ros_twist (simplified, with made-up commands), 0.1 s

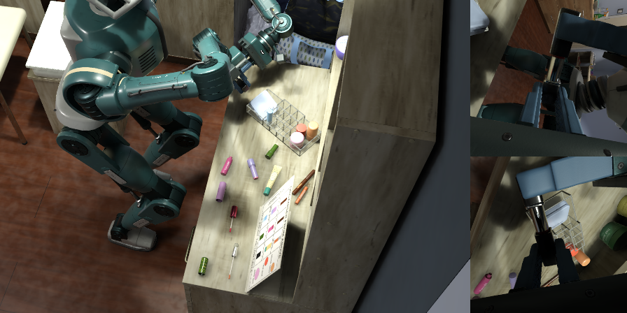R 370 45 133, 49 4 -87, 63 68 38, 19. L 327 105 109, -61 -70 -37, -48 -4 88, 18. Base. Camera 556 -1139 1722, -9 51 -86, 98 18 1

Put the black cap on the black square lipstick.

right_twist: {linear: {x: -0.008, y: 0.008, z: -0.002}, angular: {x: 0.00, y: 0.00, z: 0.00}}
right_gripper: {position: 0.000}
left_twist: {linear: {x: 0.007, y: -0.015, z: 0.000}, angular: {x: 0.00, y: 0.00, z: 0.00}}
left_gripper: {position: 0.000}
cmd_vel: {linear: {x: 0.000, y: 0.000}, angular: {z: 0.00}}
